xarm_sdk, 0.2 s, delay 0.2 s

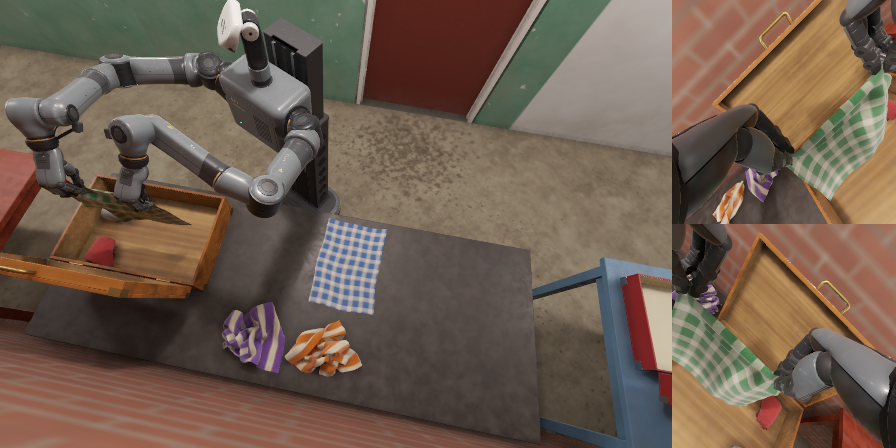R 657 -167 1175, 0 1 -100, 79 62 1, 0, tips 17 39 124, 24 51 125, 6 50 125, -13 47 121. L 568 5 1175, 0 -1 -100, -95 -31 0, 0, tips 14 -40 124, 24 -52 125, 6 -51 125, -13 -48 121. Base. Camera 565 682 1999, -32 -22 -92, -62 79 3
right.set_servo_cartesian([657.1, -167.3, 1174.6, 179.6, -0.1, 128.1])
right.set_gripper_position(0)
right.move_thumb(17.2, 38.8, 123.5)
right.move_index(23.8, 51.0, 125.1)
right.move_middle(5.6, 49.9, 124.6)
right.move_ring(-12.6, 47.3, 121.2)
left.set_servo_cartesian([568.1, 4.8, 1174.9, 179.8, -0.3, -71.9])
left.set_gripper_position(0)
left.move_thumb(14.5, -39.9, 123.9)
left.move_index(23.9, -51.6, 125.3)
left.move_middle(5.6, -51.1, 124.8)
left.move_ring(-12.6, -47.7, 120.9)
base.move(0.0, 0.0, 0.0)

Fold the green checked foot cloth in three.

right.set_servo_cartesian([657.0, -166.7, 1174.7, 179.7, 0.0, 128.1])
right.move_thumb(22.9, 79.1, 99.8)
right.move_index(21.8, 25.3, 111.2)
right.move_middle(5.6, 38.3, 117.8)
right.move_ring(-13.2, 47.9, 121.2)
left.set_servo_cartesian([567.6, 5.6, 1175.1, 179.8, -0.3, -72.0])
left.move_thumb(23.3, -82.6, 98.9)
left.move_index(21.8, -25.2, 111.1)
left.move_middle(5.6, -37.6, 117.1)
left.move_ring(-13.1, -48.0, 120.9)
